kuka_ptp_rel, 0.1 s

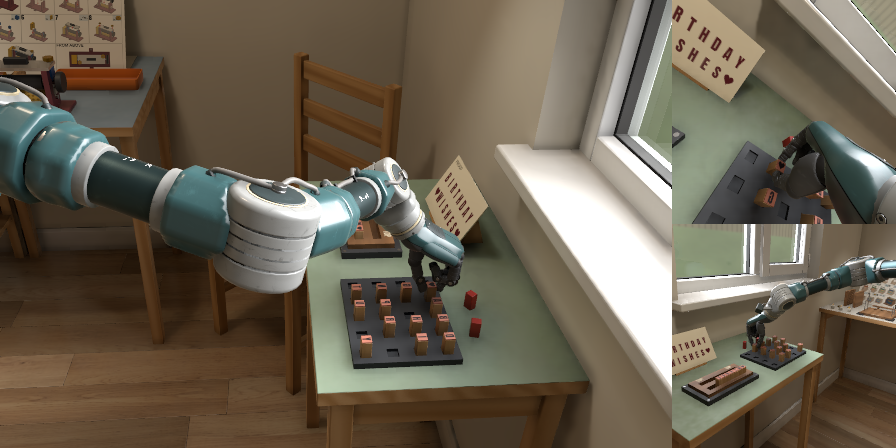R joints 69 64 -86 85 44 -61 78, 600 -423 42, 0 0 -100, 76 -65 0, 5, tips 15 32 125, 16 60 126, 6 43 74, -10 40 66, -21 40 59. Torso joints 670. Base. Camera -125 -894 687, 61 59 -53, 71 -71 3

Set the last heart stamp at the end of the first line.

PTP_REL {A1 0.06, A2 0.00, A3 0.03, A4 -0.01, A5 0.06, A6 -0.05, A7 -0.08}
GRIP(0.0)
SET_thumb({thumb_x 0.5, thumb_y 3.1, thumb_z -0.9})
SET_index({index_x 0.4, index_y -3.2, index_z -0.9})
SET_middle({middle_x 0.3, middle_y -0.2, middle_z -2.0})
SET_ring({ring_x 0.1, ring_y 0.3, ring_z -1.9})
SET_little({little_x 0.4, little_y -0.1, little_z -1.4})
